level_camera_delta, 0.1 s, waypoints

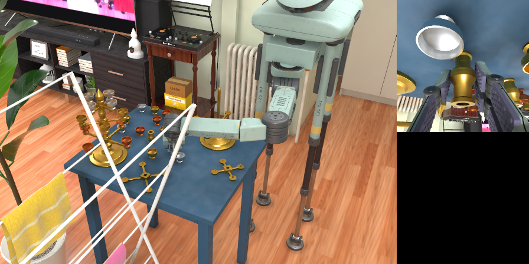R -98 1002 1392, -3 80 60, -100 0 -5, 33. Base. Camera 1044, 0 56 83, 100 0 0

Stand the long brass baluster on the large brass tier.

R500491501499501501467 B500500500
